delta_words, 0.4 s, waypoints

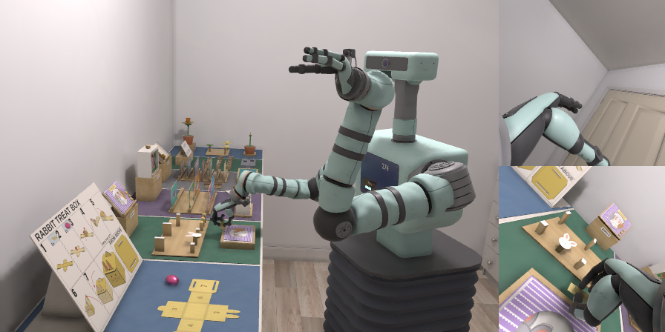R -77 665 1618, 0 100 0, -99 -1 13, 3, tips 14 27 91, 15 48 91, 6 36 59. L 94 33 856, -99 -9 -13, -16 33 93, 81, tips 13 10 103, 18 -89 104, 3 -89 105. Base. Camera 709, 1 26 97, 100 -4 0

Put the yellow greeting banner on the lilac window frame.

R right 21 down 20 near 10 tipaway 0 close 2t500502499i500500500m500500501 L near 1 tipaway 0 B500500500
